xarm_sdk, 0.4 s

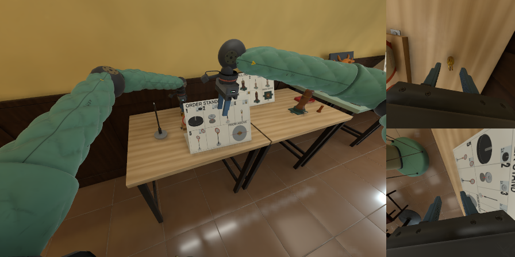R 640 -71 322, 0 0 -100, 95 30 0, 46. L 1040 187 70, 0 0 -100, 92 38 0, 46. Camera 151 8 617, 76 8 -64, 10 -100 0
right.set_servo_cartesian([640.4, -70.6, 322.0, -179.7, -0.1, 107.7])
right.set_gripper_position(355)
left.set_servo_cartesian([1040.2, 187.3, 69.6, -179.9, 0.0, 112.4])
left.set_gripper_position(358)

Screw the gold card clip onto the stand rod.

right.set_servo_cartesian([640.7, -70.4, 321.7, -179.8, -0.2, 107.8])
left.set_servo_cartesian([1040.2, 188.2, 25.3, -179.9, 0.0, 112.5])
